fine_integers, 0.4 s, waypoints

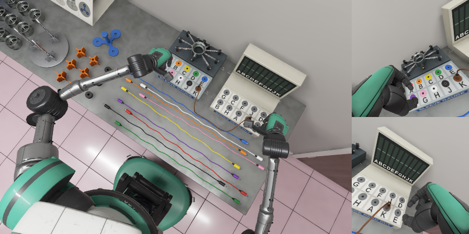R 596 -251 997, 4 10 -99, 99 -9 3, 9, tips 15 30 124, 15 64 126, 6 44 74, -10 41 66, -22 40 59. L 592 189 1000, 4 -12 -99, -100 -9 -3, 8, tips 15 -30 124, 15 -64 125, 7 -44 74, -10 -40 66, -22 -39 59. Base. Camera 275 -58 1877, 18 12 -98, 54 -84 0
59583,-25079,99707,-22860,-20828,-1549,883,1549,2988,12430,1524,6378,12552,647,4362,7432,-966,4058,6570,-2181,3958,5912,59152,18937,100036,22669,-20816,1730,834,1534,-3036,12390,1543,-6362,12525,666,-4378,7381,-1002,-4000,6626,-2174,-3883,5938,0,0,0

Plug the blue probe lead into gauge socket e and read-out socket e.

55385,-24767,95676,-24438,-23272,3721,895,1618,3005,12434,1580,6393,12544,642,4368,7448,-966,4058,6575,-2174,3973,5876,55944,29525,97952,24439,-23118,-3614,918,1551,-3013,12376,1500,-6408,12518,662,-4367,7361,-1005,-4003,6575,-2105,-3879,5894,-15,13,2
